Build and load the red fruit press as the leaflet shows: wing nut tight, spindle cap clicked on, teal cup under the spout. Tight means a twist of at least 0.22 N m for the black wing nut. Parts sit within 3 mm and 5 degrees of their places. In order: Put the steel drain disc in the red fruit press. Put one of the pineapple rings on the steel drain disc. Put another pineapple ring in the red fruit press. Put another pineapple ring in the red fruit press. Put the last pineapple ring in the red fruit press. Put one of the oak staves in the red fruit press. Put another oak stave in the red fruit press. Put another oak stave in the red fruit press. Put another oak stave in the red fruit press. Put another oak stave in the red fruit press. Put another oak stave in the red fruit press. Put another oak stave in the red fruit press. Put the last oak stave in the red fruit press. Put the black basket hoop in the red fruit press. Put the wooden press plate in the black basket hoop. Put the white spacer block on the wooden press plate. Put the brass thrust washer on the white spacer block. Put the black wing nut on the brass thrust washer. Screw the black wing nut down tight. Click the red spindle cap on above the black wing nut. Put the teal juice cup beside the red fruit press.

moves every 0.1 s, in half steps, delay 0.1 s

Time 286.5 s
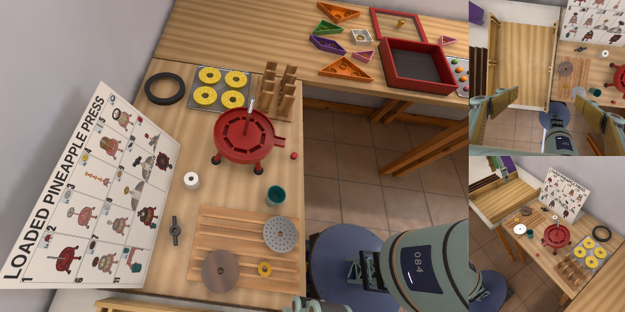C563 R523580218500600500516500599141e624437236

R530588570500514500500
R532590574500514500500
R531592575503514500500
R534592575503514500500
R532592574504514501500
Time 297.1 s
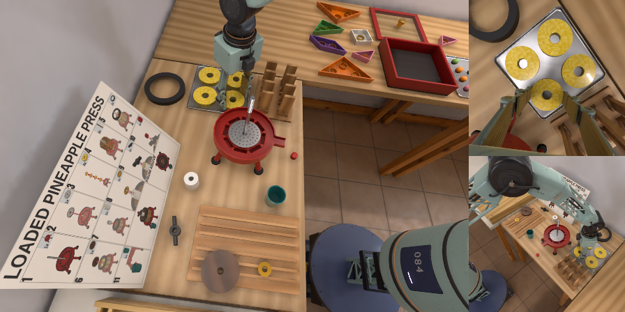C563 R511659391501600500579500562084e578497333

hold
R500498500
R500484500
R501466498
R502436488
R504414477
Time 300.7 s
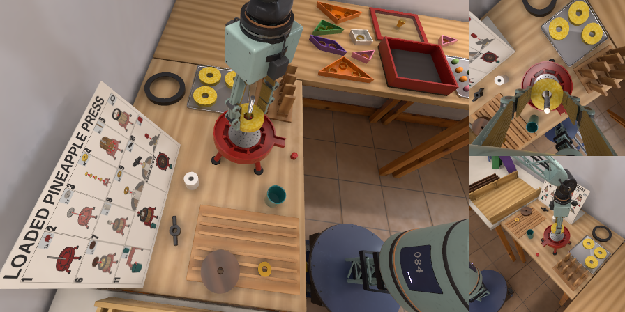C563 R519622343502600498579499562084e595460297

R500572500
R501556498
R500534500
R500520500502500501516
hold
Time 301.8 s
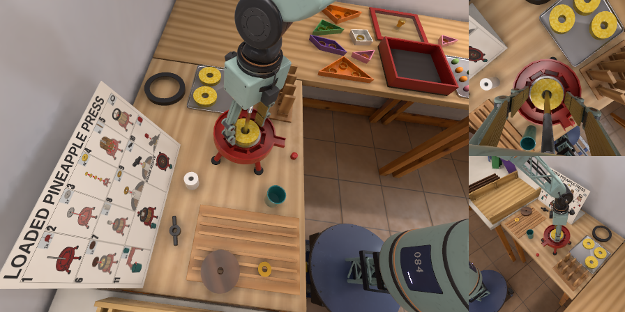C563 R519638343502600499579499562100e587468302

R487468518
R472480542
R454492571
R441500592
R432512603502500501500
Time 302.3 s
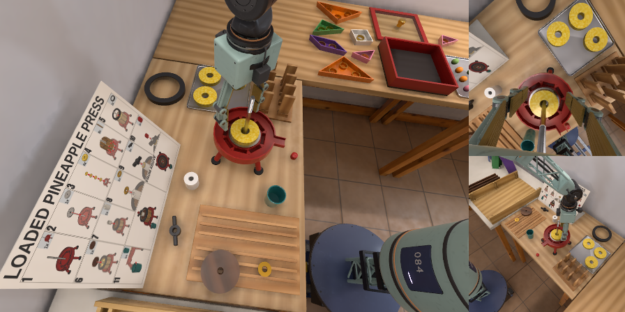C563 R512631354502600499579499562104e587469305

R432520603
R432532603
R434544601503500505500
R439554595
R445554587
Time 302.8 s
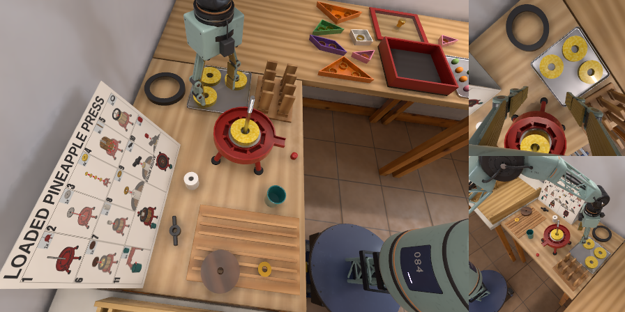C563 R494639380502600498579499562104e575490321

R452552570
R466544550
R481534529506500505500
R493526512
R499514502
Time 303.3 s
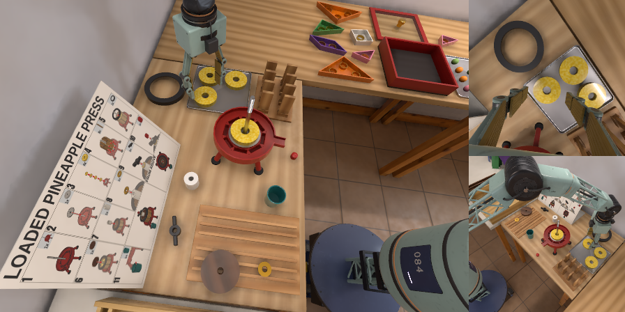C563 R485650394502600498579500561104e567509332

hold
hold
hold
R500514500
R500526500
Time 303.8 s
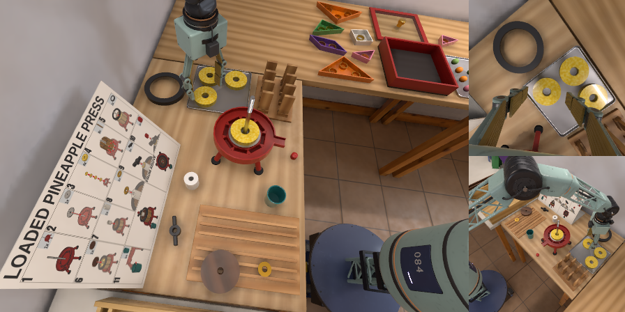C563 R485651394500600500579500562104e567509332

R500536500
R500532500
R500524500
R500514500500500500471
hold
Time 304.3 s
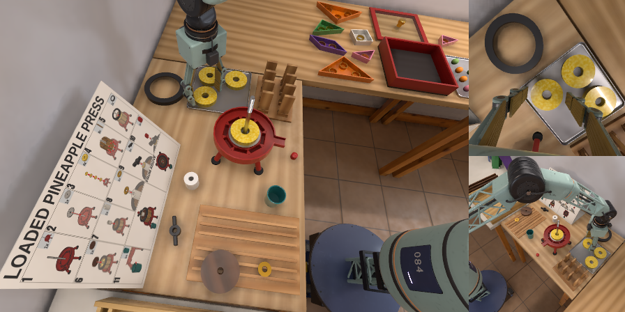C563 R485659394500600500579500562104e565513333

hold
hold
hold
hold
R500496500
R500484500
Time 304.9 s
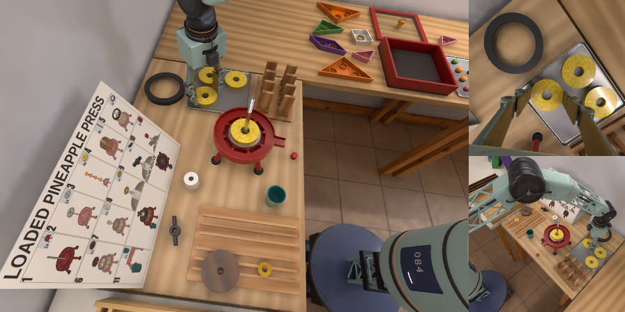C563 R485659394500600500579500562084e565513333

R500464500
R503432497
R506406490
R515392476
R525394461
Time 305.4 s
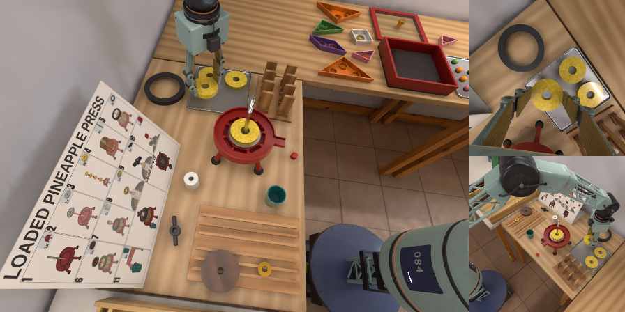C563 R486643392499600501579500562084e569505330

R536400444
R545406434
R550410425
R550410422
R550410422
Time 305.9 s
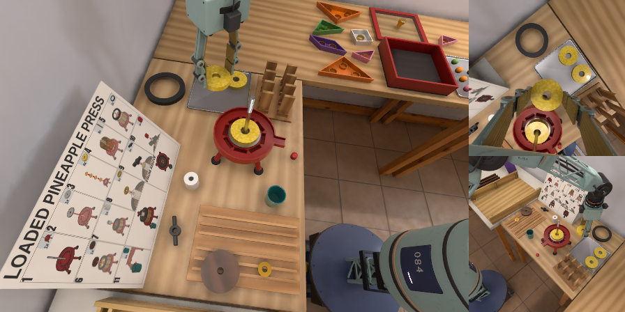C563 R497618376498600502579500561084e582480316

R550412425
R550412425
R550416422
R551436420
R551460423
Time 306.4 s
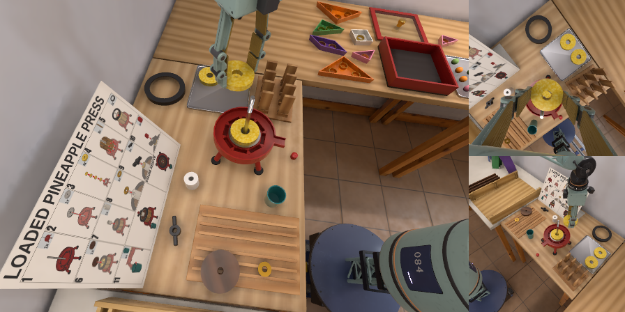C563 R511595356498600502579500562084e599459299

R543486437
R533504452
R517518473
R505520491
R500514500
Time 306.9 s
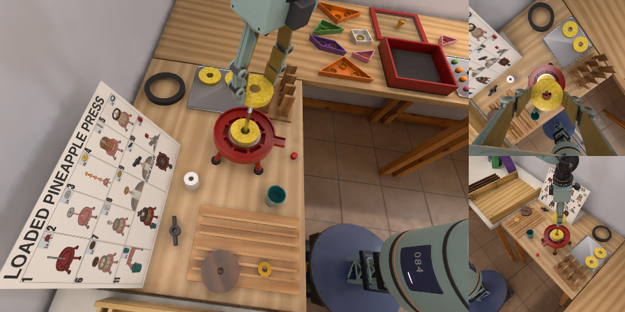C563 R519593343500600501579500562084e607450290

hold
hold
hold
R498508499
R498516499498500499500
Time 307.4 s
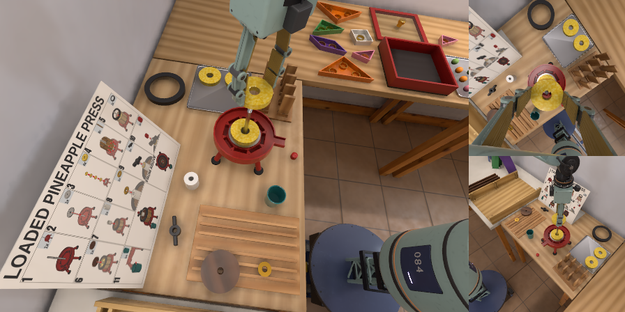C563 R519595343500600500579500562084e606451290

R500526500
R500536500
R500556500
R500574500
R500584500
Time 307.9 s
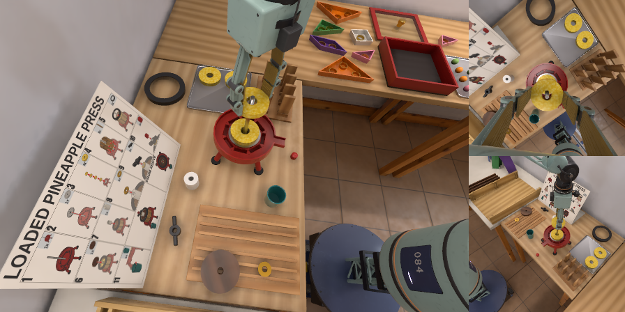C563 R519606343501600499579500562084e602454293

R500584500
R500580500
R500578500
R500564500
R500548500
